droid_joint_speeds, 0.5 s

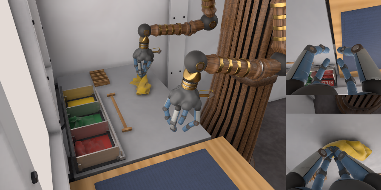R joints -13 -22 19 114 7 -90 -50, 391 -319 57, 7 0 -100, 70 71 5, 0, tips 0 -9 183, 8 1 183, -2 10 183, -13 3 182. L joints -41 -19 41 120 13 -95 -48, 466 310 141, 17 -2 -98, -59 80 -12, 44, tips 0 32 178, 31 0 179, 0 -32 179, -32 0 179. Torso joints 605. Base. Camera 867 998 794, -29 -79 -54, -94 35 -2

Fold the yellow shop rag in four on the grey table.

[0.00, -0.05, -0.03, -0.05, 0.00, 0.10, 0.02, 0.96, 0.000, -0.069, 0.020, 0.087, 0.000, 0.030, 0.001, 0.080, 0.029, -0.084, 0.000, 0.036, 0.00, 0.00, 0.00, 0.00, 0.00, 0.00, 0.00, 0.78, 0.000, 0.000, 0.000, 0.000, 0.000, 0.000, 0.000, 0.000, 0.000, 0.000, 0.000, 0.000, 0.000, 0.000, 0.000, 0.000]
